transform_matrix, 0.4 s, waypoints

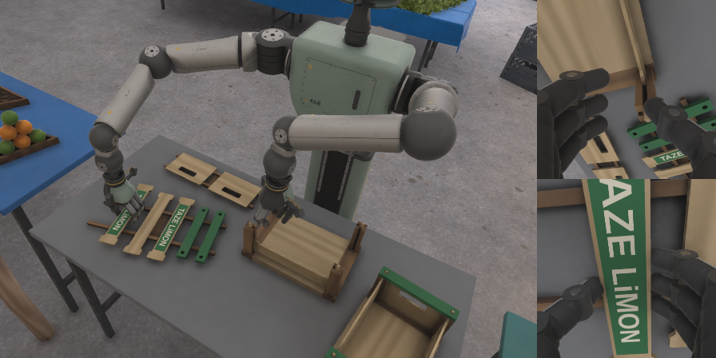R 535 -498 846, 0 1 -100, -26 96 1, 36, tips 0 -28 145, 23 26 146, 0 26 146, -23 26 147. L 422 -25 1009, -10 -5 -99, 92 -37 -7, 30, tips 0 24 144, 23 -23 146, 0 -23 146, -23 -23 146. Base. Camera 1062 263 1827, -65 -32 -69, -49 87 6
right matrix: -0.965 -0.263 0.001 0.535 -0.263 0.965 0.011 -0.498 -0.003 0.010 -1.000 0.846; gripper: 0.036; thumb: 0.000 -0.028 0.145; index: 0.023 0.026 0.146; middle: 0.000 0.026 0.146; ring: -0.023 0.026 0.147
left matrix: 0.369 0.924 -0.100 0.422 0.925 -0.375 -0.055 -0.025 -0.088 -0.073 -0.993 1.009; gripper: 0.030; thumb: 0.000 0.024 0.144; index: 0.023 -0.023 0.146; middle: 0.000 -0.023 0.146; ring: -0.023 -0.023 0.146
base: 0.000 0.000 0.000

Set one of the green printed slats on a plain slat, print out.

right matrix: -0.983 -0.182 -0.002 0.508 -0.172 0.924 0.343 -0.410 -0.061 0.337 -0.939 0.906; gripper: 0.021; thumb: 0.000 -0.006 0.137; index: 0.023 0.014 0.144; middle: 0.000 0.015 0.143; ring: -0.023 0.014 0.144
left matrix: 0.775 0.630 -0.057 0.421 0.617 -0.772 -0.153 -0.084 -0.141 0.083 -0.987 1.029; gripper: 0.031; thumb: 0.000 0.025 0.144; ring: -0.023 -0.022 0.146
base: 0.000 0.001 0.000
